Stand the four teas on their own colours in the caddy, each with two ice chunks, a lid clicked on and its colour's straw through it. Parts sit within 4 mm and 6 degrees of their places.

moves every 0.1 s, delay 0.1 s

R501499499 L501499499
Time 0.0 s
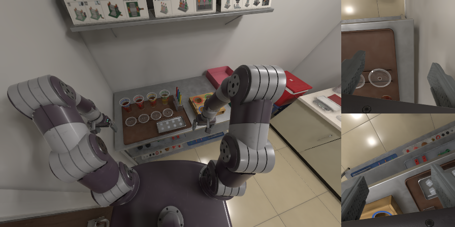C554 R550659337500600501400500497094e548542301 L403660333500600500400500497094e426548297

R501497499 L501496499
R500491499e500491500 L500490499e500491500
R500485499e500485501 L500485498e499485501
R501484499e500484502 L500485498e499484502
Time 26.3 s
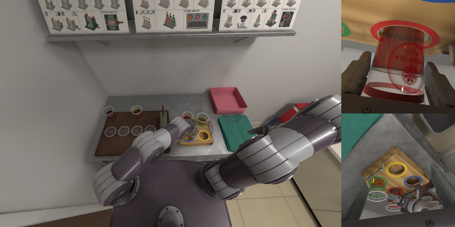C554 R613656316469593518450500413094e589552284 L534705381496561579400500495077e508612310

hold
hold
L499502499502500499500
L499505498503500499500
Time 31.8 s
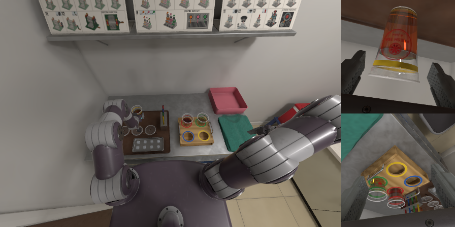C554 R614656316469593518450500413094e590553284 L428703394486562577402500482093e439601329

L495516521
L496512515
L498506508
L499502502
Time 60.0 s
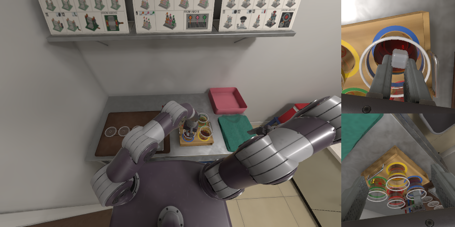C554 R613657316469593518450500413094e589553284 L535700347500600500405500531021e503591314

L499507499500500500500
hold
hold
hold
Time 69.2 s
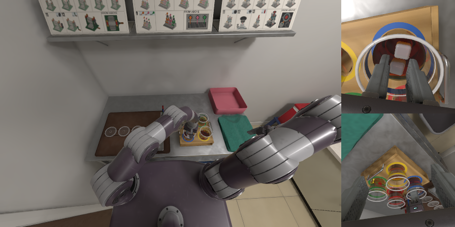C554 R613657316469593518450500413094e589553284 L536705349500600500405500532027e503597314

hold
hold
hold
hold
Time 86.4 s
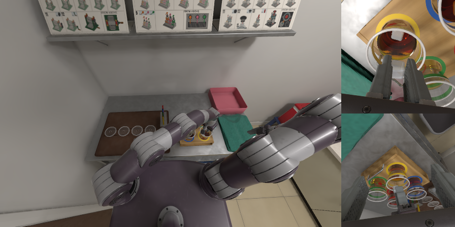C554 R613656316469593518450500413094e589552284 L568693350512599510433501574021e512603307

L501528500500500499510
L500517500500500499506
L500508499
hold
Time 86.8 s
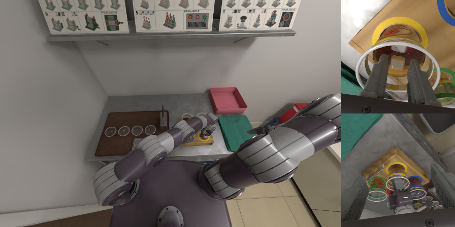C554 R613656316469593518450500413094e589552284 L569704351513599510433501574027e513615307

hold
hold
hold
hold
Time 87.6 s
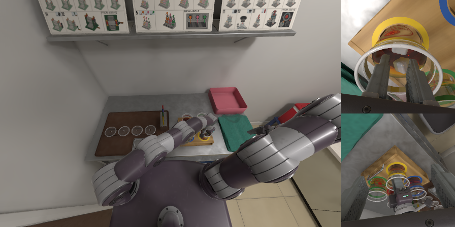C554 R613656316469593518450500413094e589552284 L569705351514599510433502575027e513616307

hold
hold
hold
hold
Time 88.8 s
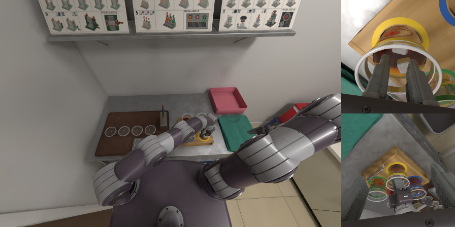C554 R613656316469593518450500413094e589552284 L569705350514599510433502575027e513615307

hold
L498486499
L498473499
L496465499
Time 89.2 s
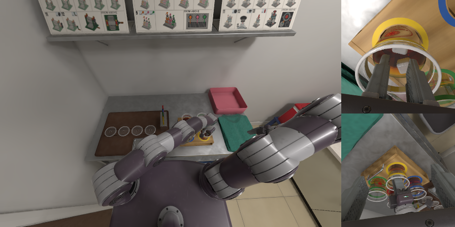C554 R613656316469593518450500413094e589552284 L569703350514599510433502575027e513613307

L491465499500499500500
L479475499500497501500
L465488499499495501500
L453497500499494501500
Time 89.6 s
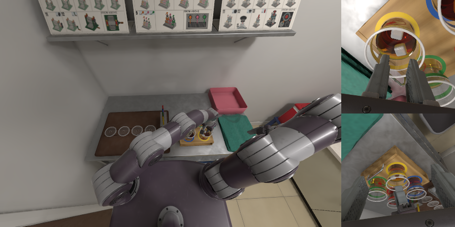C554 R613656316468593518450500413094e589552285 L565691351514598511432501573027e510598307

L446500501499493501500
L444502500498492501500
L443502500498491501500
L443503500498492502500
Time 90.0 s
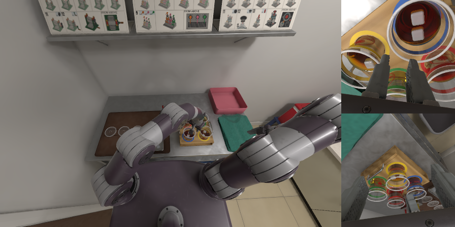C554 R613656316468593518450500413094e589552284 L544690351512599511425502566027e501586309

L443503500498492502500
L443503501499492501500
L444502501499492501500
L443502500498492502500
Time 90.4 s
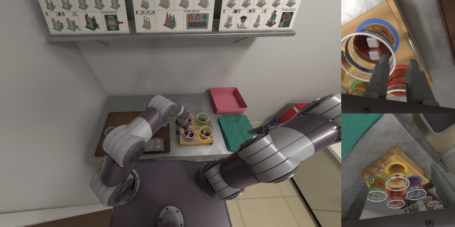C554 R614656316468593518450500413094e590552285 L521692352510599510418503556027e490579312

L443503500498492502500
L443503500499492501500
L443503501499492501500
L443503501499492501500
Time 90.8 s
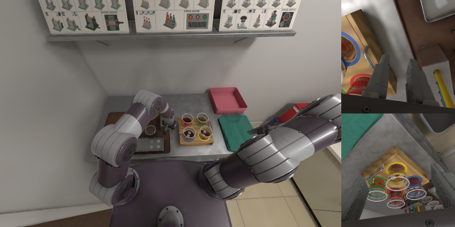C554 R614656316468593518450500413094e590552284 L497693352508599509411503546027e478576316

L442504500499491501540
L442506500499491501540
L443507500498492502540
L443508500498492502526
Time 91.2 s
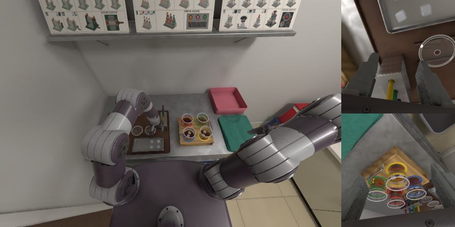C554 R614656316468593518450500413094e590552284 L474695353507599508406504535067e463575319

L443509500499492501500
L443511500499492501500
L443512500499492502500
L443512500499492502500
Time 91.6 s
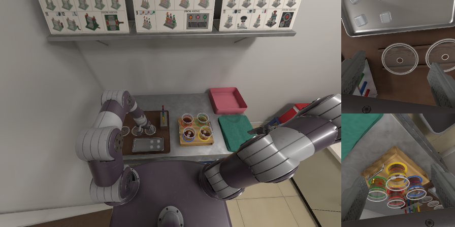C554 R614656316468593518450500413094e590552284 L451699353505600506403504524093e449578321

L444512499499492502500
L444512499499492502500
L444512500499492502500
L444512500499492502500
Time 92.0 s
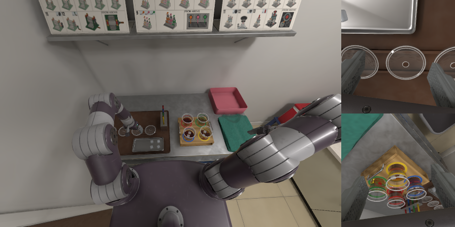C554 R614656316469593518450500413094e590552284 L428704354503600504401503513093e434584322

L444512500499492502500
L444512500499492502500
L444512500499492501500
L444512500499492501500
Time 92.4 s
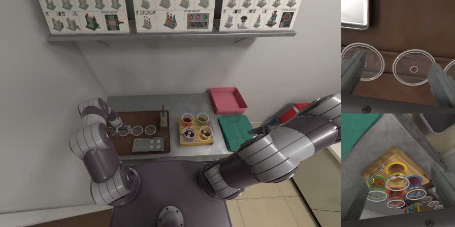C554 R614656316469593518450500413094e591552284 L405710354502600503400502501093e420592321

L445512499499492502500
L446512499499492502500
L449511500499493502500
L458508499499494501500
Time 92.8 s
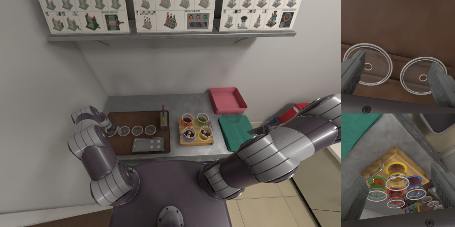C554 R614656316469593518450500413094e591552284 L383715355501600501401501490093e408604319

L469506499500495501500
L484503499
hold
L499499499
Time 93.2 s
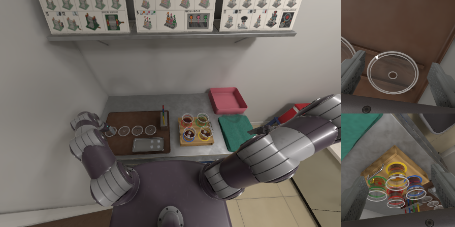C554 R614656316469593518450500413094e591552284 L370718355501600500401501483093e402613317

hold
hold
hold
L500500500
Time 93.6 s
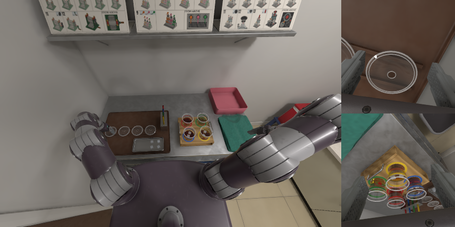C554 R614656316469593518450500413094e591552284 L369718355500600500401500483093e402613317

L501500501
hold
hold
hold
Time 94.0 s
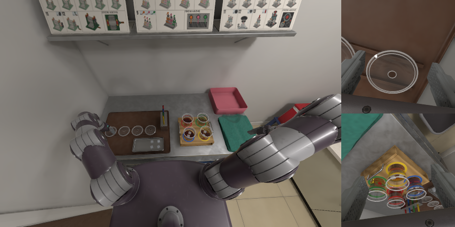C554 R614656316469593518450500413094e591552284 L370719356500600500401500483093e402613317

L502509499
L503519499
L502522501
L501518503
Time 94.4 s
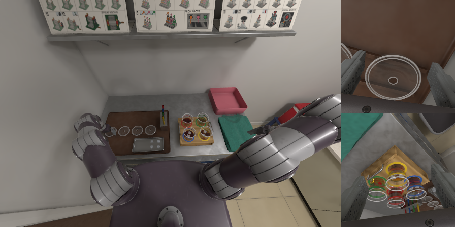C554 R614656316469593518450500413094e591552285 L370724356500600500401500483093e402617317

L500510506
L499502508
L499499505
hold
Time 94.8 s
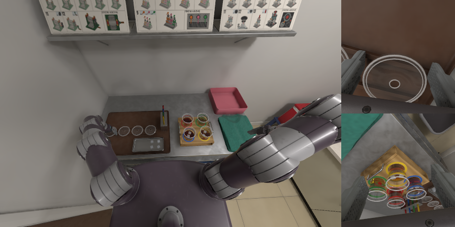C554 R614656316469593518450500413094e591552284 L370728359500600500401500483093e403625318

L500499500
hold
L500499499
L500499499500500500495
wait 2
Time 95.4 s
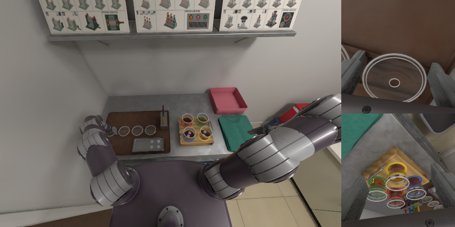C554 R614656316469593518450500413094e591552284 L370728359500600500401500483093e403625318

hold
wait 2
L501488499
L505477498
L517475497500501500500
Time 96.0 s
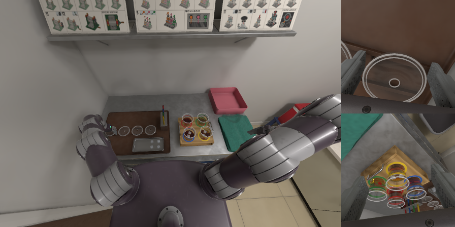C554 R614656316469593518450500413094e591552284 L370725359500600501401500483092e403623318

L531480496
L543483495500502500500
L550484494
L553485493500503499500
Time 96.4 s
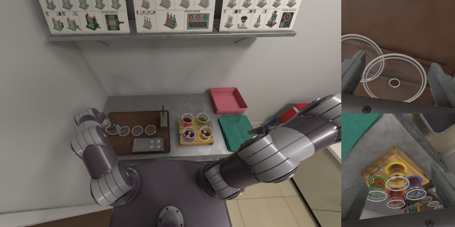C554 R614656316469593518450500413094e591552284 L384717357499600501401499485092e408607320

L554486493
L554487493500502499500
L554487493500503499500e532478502
L553486493500503499500e532481499
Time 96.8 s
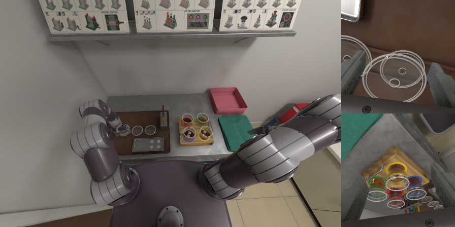C554 R614656316469593518450500413094e591552284 L407711354499600502401499488092e420594322

Re498502499 L553486493500503499500e519489500
L554486493e533482501
L554486493500502499500e536483498
L554486494500503499500
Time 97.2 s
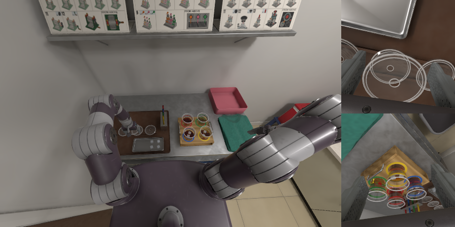C554 R614656316469593518450500413094e590553284 L429705352499600502400499492092e434586322

L554489493500503499500
L554488493500503499500
L554489493
L554489493501502498500
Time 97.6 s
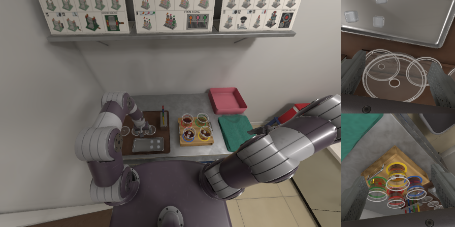C554 R614657316469593518450500413094e590553284 L452701349499600503400499496092e450580320

L554490493501503498500
L554491493500503499500
L554491493500503499500
L555491493
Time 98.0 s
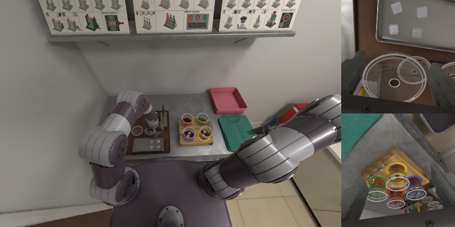C554 R614657316469593518450500413094e590553285 L475697347499600503400499499092e465576317

L554491493500502499500
L554492492500503499500
L555492492501503499500
L554491493501503499500
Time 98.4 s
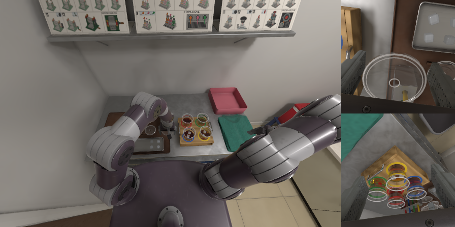C554 R614657316469593518450500413094e590553285 L497693344499600504400499503092e479575312

L554491493
L554491493500502498500
L553492492500503498500
L548494493500503499500
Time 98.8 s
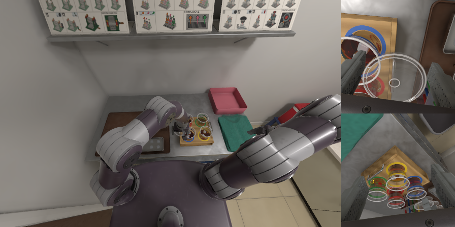C554 R614657316469593518450500413094e590553285 L520690341500600505400499506092e491577307

L539498494
L526506496
L514514498501501499500
L505511499
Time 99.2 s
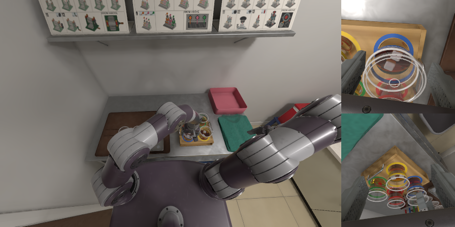C554 R613657316469593518450500413094e589553285 L534691340500600505400499508092e499581305

hold
L499499499
hold
hold
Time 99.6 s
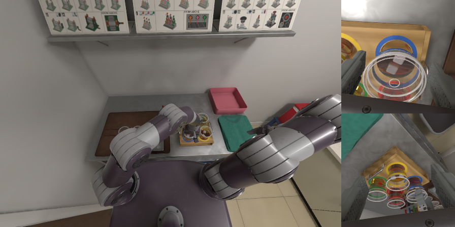C554 R613657316469593518450500413094e590553285 L535693339500600506400500509092e501584305

hold
L499502499
L498505500
L498505500499500500500
L499502500
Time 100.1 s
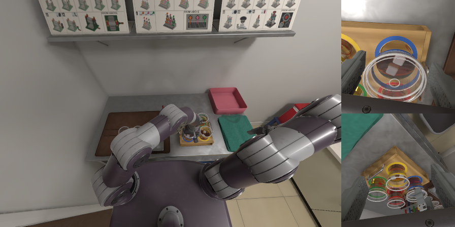C554 R613657316469593518450500413094e590553285 L535695340500600505400500509092e501585305

L499500500498500500500
L499500500497500500510
hold
hold
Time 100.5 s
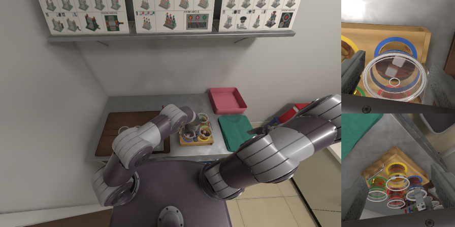C554 R613657316469593518450500413094e590553285 L535696340500600502400500509094e501586307

hold
hold
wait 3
L498499498
hold
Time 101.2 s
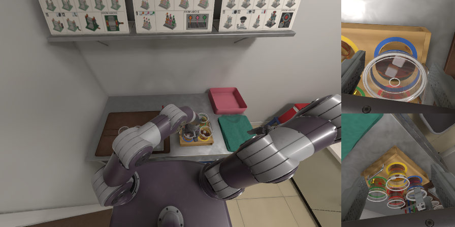C554 R613657316469593518450500413094e590553285 L535696340500600502400500509094e501586307

hold
hold
L499500498
L499502496
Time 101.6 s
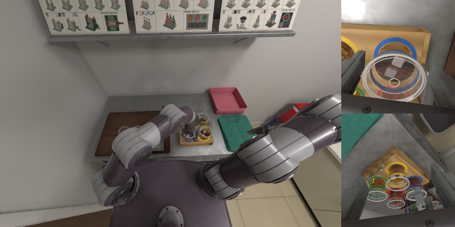C554 R613657316469593518450500413094e589553285 L535696340500600502400500509094e501586307

L499503495
L499502495
L498501494
L498500492
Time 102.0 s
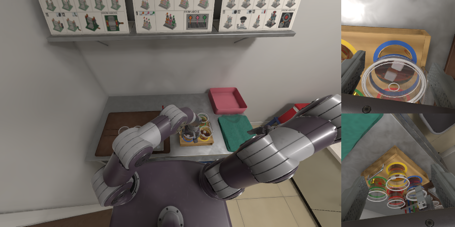C554 R613657316469593518450500413094e590553285 L535697338500600502400500509094e501587306

hold
hold
hold
L499490499
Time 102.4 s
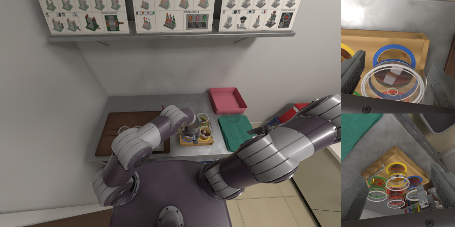C554 R613657316469593518450500413094e590553285 L535697337500600502400500509094e501586306

L499482501
L500484509499500500500
L500492518498500500466
L501498523
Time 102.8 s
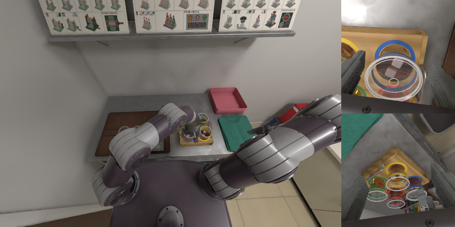C554 R613657316469593518450500413094e590553285 L535692338500600501400500509094e500583306

L500503521
L500508513
L500511504
L499512499
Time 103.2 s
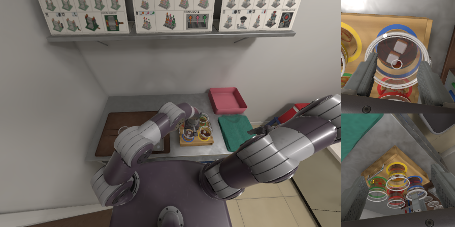C554 R613657316469593518450500413094e589553284 L535693347500600500400500509060e500588310

L498513498
L499514499
L499513499
hold
